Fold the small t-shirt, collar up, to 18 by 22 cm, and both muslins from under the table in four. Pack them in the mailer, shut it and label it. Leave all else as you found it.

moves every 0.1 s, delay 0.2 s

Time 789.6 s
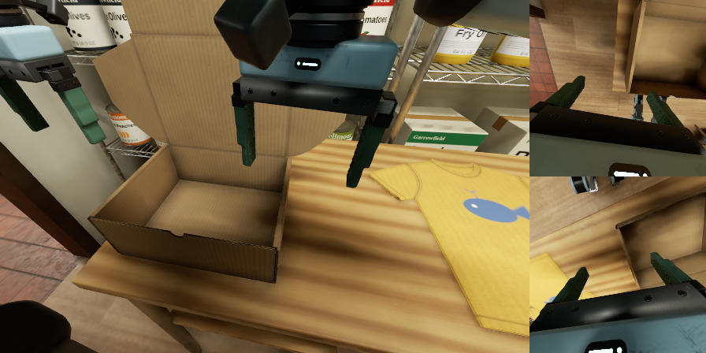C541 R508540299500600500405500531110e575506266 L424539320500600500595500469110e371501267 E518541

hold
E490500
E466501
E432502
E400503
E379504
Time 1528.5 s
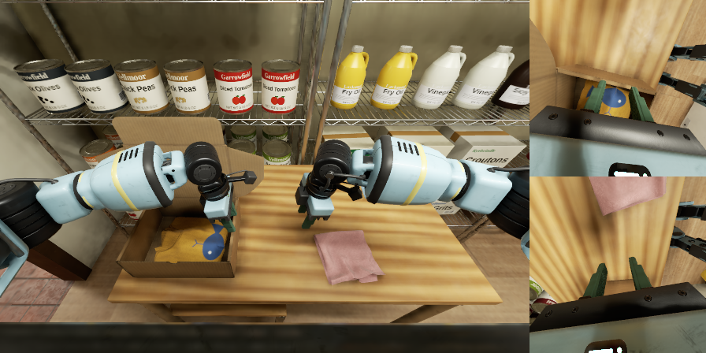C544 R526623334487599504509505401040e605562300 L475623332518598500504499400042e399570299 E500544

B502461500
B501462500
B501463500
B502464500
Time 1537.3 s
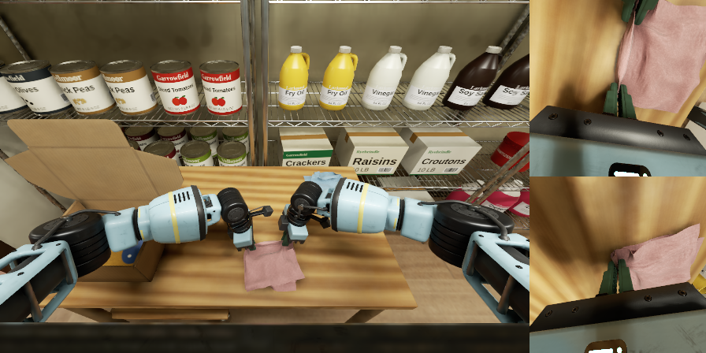C544 R515660336479598493511495401005e588583300 L488660333521598497510495401004e411588297 E500544

hold
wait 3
R502499499 L499498499
R502494499500500499500 L498494499
R502489499 L498489499
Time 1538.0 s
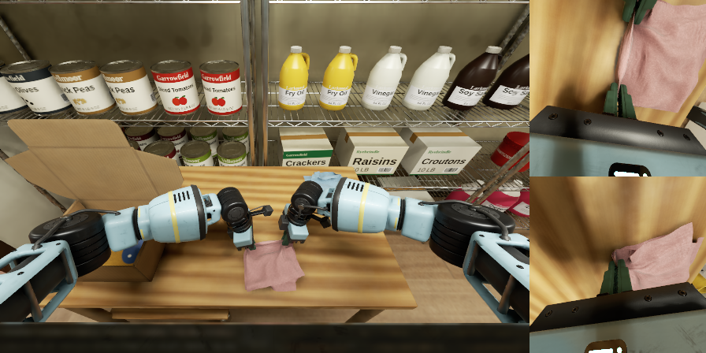C544 R515659336479598493511495401003e589582300 L488659333521598497510495401004e411588297 E500544

R502485499 L498487498501500501500
R502483498501500499500 L499485497
R502483498 L499485496501500501500
R501483496501500500500 L499485495501500501500
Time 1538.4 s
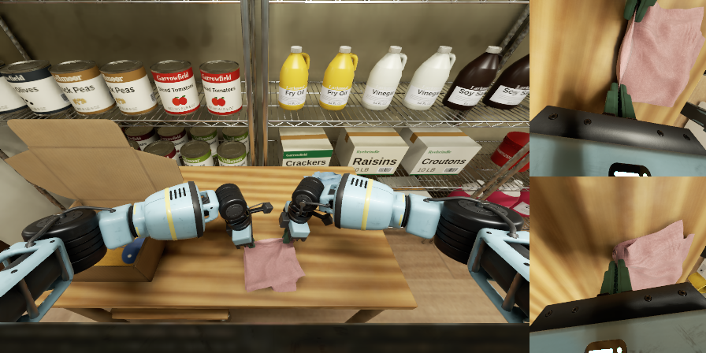C544 R516653335480598494511496401003e591580301 L488653332521598499511496401003e409586298 E500544

R501483495501500500500 L499485494501500500500
R502483494502500500500 L499484493501500500500
R502484493502500500500 L499485493502500501500
R502488493 L500488493
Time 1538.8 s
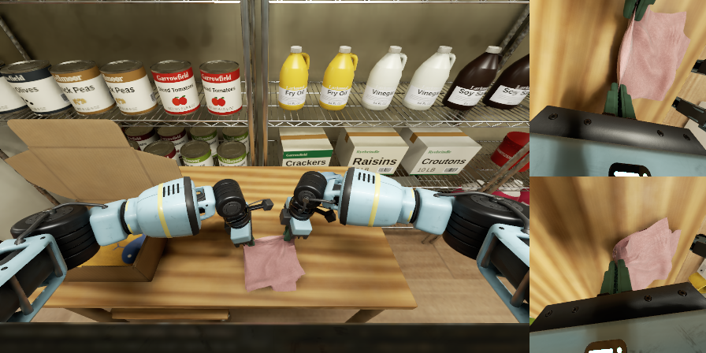C544 R516646333480598496511498401003e594577301 L487646330521598500511498401003e407583298 E500544

R502491495 L500492494
R501495498 L500496497
hold
hold
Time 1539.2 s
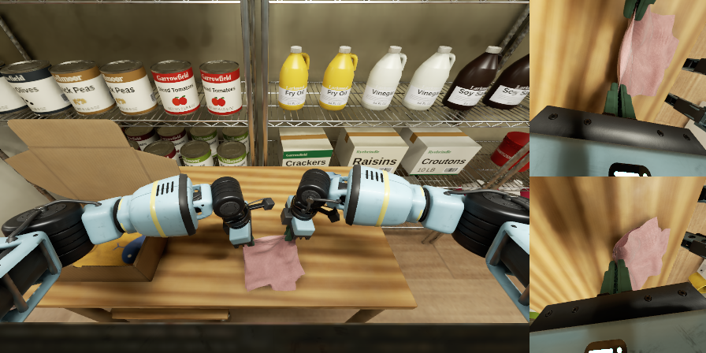C544 R516642330480598497511499401003e596575300 L488642328520598502510500401003e406582298 E500544

R501500501501500500500
hold
hold
R501496497 L500497497501500500500
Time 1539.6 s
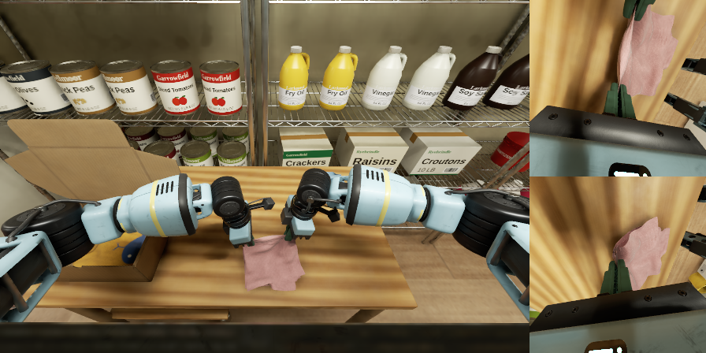C544 R516642331480598497511500401003e596575300 L488642328520598502510500401003e406582298 E500544

R501492493 L500492494
R501486490501501500500 L500486490501500499500
R501483487501501501500 L500483487501500499500
R500480487501501501500 L500481487501501500500
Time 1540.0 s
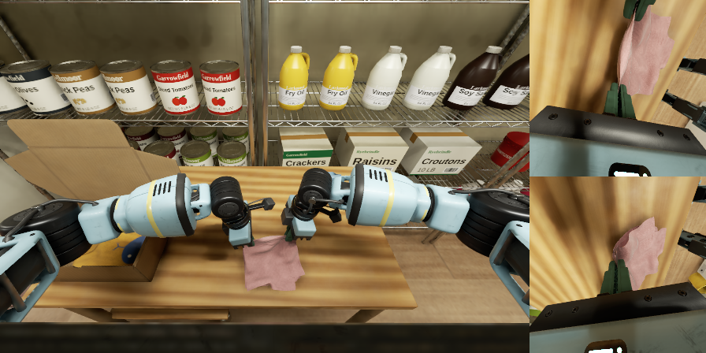C544 R516639328480598498510500401003e598574300 L488639325521598503511501401003e404581298 E500544

R500480489501501501500 L500480490501501500500e495489503
R499479491502501501500 L499480492502501500500
R499479492e505488501 L499480494502501500500
R499478493502501500500e503486502 L499478495502502500500
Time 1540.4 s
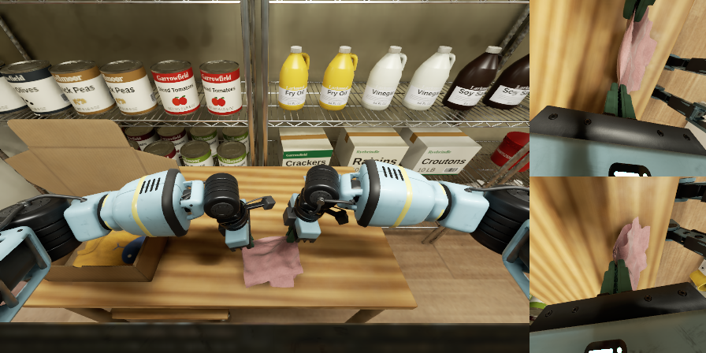C544 R516630323478597501509503400003e601571299 L488630321521598506509504401003e402577299 E500544

R499478494502501500500 L498477496
R498477495502501500500 L498477496501501500500
R498477496502501500500 L498478497502501500500
R499477497502502500500 L499477499502502500500
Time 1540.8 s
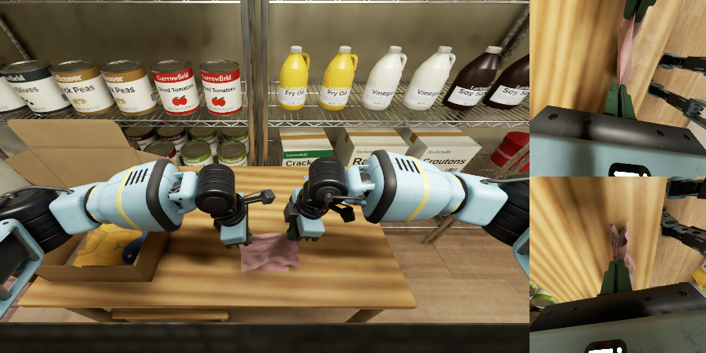C544 R515621321478597504507506400003e602565300 L487621319521597508507506400003e400573300 E500544

R499477499 L499477500502502501500
R499477500501501500500 L499477501
R499477501502501500500 L499477501501501500500
R499477500502502500500 L498477501502502500500
